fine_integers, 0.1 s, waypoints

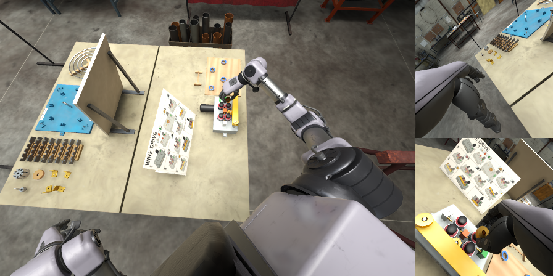R 462 -424 166, 0 0 -100, 52 86 0, 23, tips 14 29 124, 22 66 125, 5 66 125, -12 43 55, -28 40 51. L 380 394 288, 0 0 -100, -78 -63 0, 96, tips 15 12 123, 26 -105 124, 5 -106 125, -16 -106 122, -40 -102 103. Base. Camera 199 -34 842, 24 -21 -95, -66 -75 0
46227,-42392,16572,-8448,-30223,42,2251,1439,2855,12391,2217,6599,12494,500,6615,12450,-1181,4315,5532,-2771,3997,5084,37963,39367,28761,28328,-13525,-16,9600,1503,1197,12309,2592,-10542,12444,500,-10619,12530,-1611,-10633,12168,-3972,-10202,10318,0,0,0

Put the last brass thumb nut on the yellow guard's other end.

46432,-44313,16514,-9735,-29832,38,867,1859,6051,11032,2122,4848,11901,500,4969,11757,-1170,4319,5524,-2749,4004,5077,37981,39354,28795,28301,-13537,-21,9600,1501,1197,12309,2592,-10542,12444,500,-10618,12530,-1612,-10633,12168,-3972,-10202,10319,53,-50,1
